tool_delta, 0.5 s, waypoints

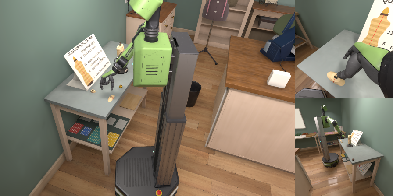R -231 954 1242, 0 90 -44, -99 6 12, 35, tips 15 12 125, 15 81 125, 6 44 75, -10 40 66. Base. Camera 1811, 4 64 77, 100 -6 0

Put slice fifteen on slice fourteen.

R484462518500496519499t500501500i500500501m499500500r500501500
